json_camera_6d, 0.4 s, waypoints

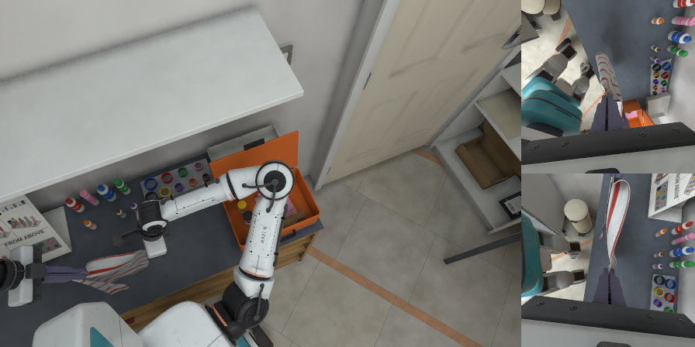R -330 230 1018, -29 51 81, -38 -84 39, 2. L -483 269 915, 42 24 87, -24 -90 37, 2. Base. Camera 1281, -1 -40 -91
{"right": {"position": [-0.330, 0.230, 1.018], "rotation": [-0.877, 0.200, -0.438, -0.384, -0.839, 0.386], "gripper": 0.002}, "left": {"position": [-0.483, 0.269, 0.915], "rotation": [-0.874, 0.362, 0.324, -0.237, -0.899, 0.368], "gripper": 0.002}, "base": [0.000, 0.000, 0.000]}

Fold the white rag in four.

{"right": {"position": [-0.300, 0.219, 0.983], "rotation": [-0.930, 0.274, -0.243, -0.352, -0.853, 0.386], "gripper": 0.002}, "left": {"position": [-0.481, 0.271, 0.929], "rotation": [-0.822, 0.404, 0.400, -0.255, -0.891, 0.375], "gripper": 0.003}, "base": [0.000, 0.000, 0.000]}
